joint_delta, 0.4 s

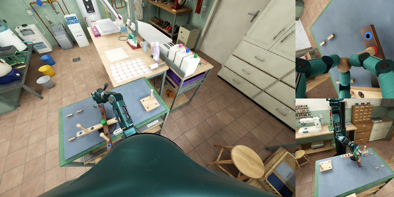R joints -25 19 98 45 -52 155, 515 351 189, 17 62 -76, -56 -58 -59, 17, tips 0 -18 152, 14 8 152, -15 8 151. Torso joints 758. Base. Camera 101 -4 793, 57 -3 -82, -5 -100 0

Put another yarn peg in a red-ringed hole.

R499498473510515480485t500521489i475484482m524484484 B500500500
